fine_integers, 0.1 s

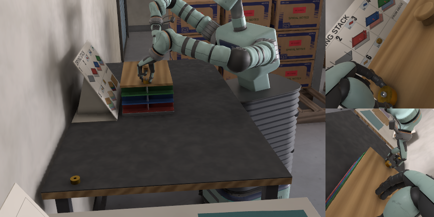R 497 -94 1046, 1 1 -100, 53 85 1, 45, tips 13 11 105, 17 68 105, 3 68 105. L 644 127 977, 0 -1 -100, -77 64 0, 11, tips 10 -24 105, 19 -57 106, 6 -37 59. Base. Camera 1120 1454 1444, -35 -85 -39, -92 39 -3
49749,-9427,104603,8612,30176,147,4467,1251,1065,10464,1732,6765,10548,348,6817,10528,64382,12667,97735,13290,-28407,67,1096,984,-2379,10484,1904,-5747,10568,556,-3724,5913,0,0,0

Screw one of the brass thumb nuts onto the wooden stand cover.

49750,-9437,104595,8611,30174,135,4502,1261,1012,10466,1736,6731,10548,345,6845,10523,64372,12648,97698,13239,-28428,57,0,736,-4378,10083,1849,-3945,10053,552,-3725,5881,-6,-7,0
